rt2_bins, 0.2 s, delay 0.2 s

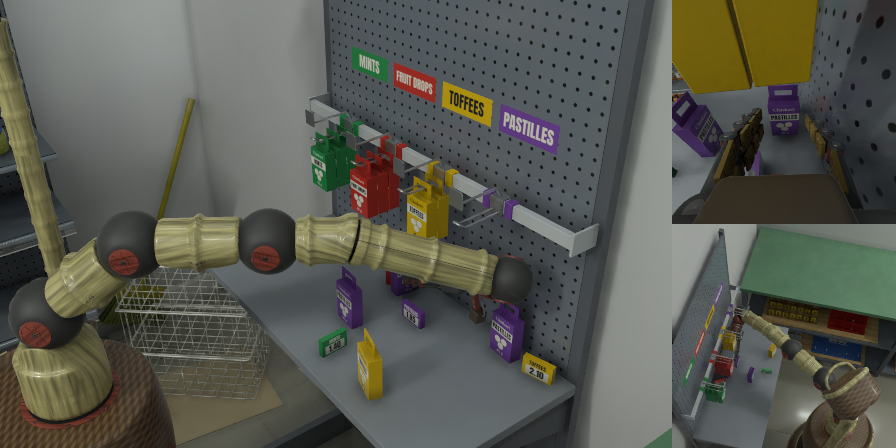R 717 235 97, -46 78 -42, 86 51 0, 65. Base. Camera 604 -994 924, -4 86 -51, 100 3 -4

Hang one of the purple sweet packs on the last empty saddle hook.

0 123 137 123 128 128 128 129 128 128 128
